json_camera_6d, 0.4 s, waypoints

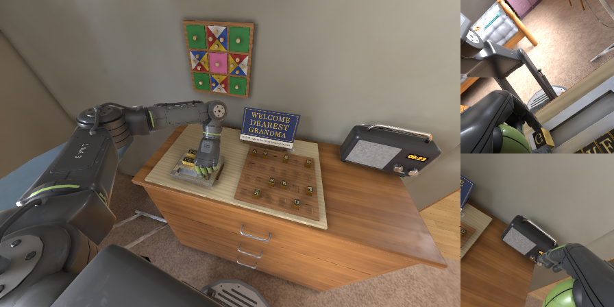R 446 4 252, 0 71 71, 40 -65 65, 96, tips 15 -12 123, 21 106 124, 4 106 125, -13 107 122, -28 104 102. L -88 68 608, 2 70 72, 28 -69 66, 10, tips 15 -30 124, 16 -65 126, 7 -45 63, -10 -42 56, -22 -42 51. Base. Head 24 45. Camera 534, 0 -71 -71
{"right": {"position": [0.446, 0.004, 0.252], "rotation": [-0.917, -0.283, 0.282, 0.399, -0.647, 0.649], "gripper": 0.096, "thumb": [0.015, -0.012, 0.123], "index": [0.021, 0.106, 0.124], "middle": [0.004, 0.106, 0.125], "ring": [-0.013, 0.107, 0.122], "little": [-0.028, 0.104, 0.102]}, "left": {"position": [-0.088, 0.068, 0.608], "rotation": [-0.961, -0.183, 0.210, 0.277, -0.694, 0.665], "gripper": 0.010, "thumb": [0.015, -0.030, 0.124], "index": [0.016, -0.065, 0.126], "middle": [0.007, -0.045, 0.063], "ring": [-0.010, -0.042, 0.056], "little": [-0.022, -0.042, 0.051]}, "base": [0.000, 0.000, 0.000], "head": [0.410, 0.784]}

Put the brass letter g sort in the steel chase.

{"right": {"position": [0.446, 0.004, 0.252], "rotation": [-0.917, -0.282, 0.283, 0.399, -0.647, 0.649], "gripper": 0.096, "thumb": [0.015, -0.012, 0.123], "index": [0.021, 0.106, 0.124], "middle": [0.004, 0.106, 0.125], "ring": [-0.013, 0.107, 0.122], "little": [-0.028, 0.104, 0.102]}, "left": {"position": [-0.087, 0.074, 0.614], "rotation": [-0.961, -0.182, 0.210, 0.277, -0.694, 0.665], "gripper": 0.000, "thumb": [0.016, -0.045, 0.119], "index": [0.017, -0.049, 0.120], "middle": [0.007, -0.045, 0.063], "ring": [-0.010, -0.042, 0.056], "little": [-0.021, -0.041, 0.051]}, "base": [0.000, 0.000, 0.000], "head": [0.409, 0.784]}
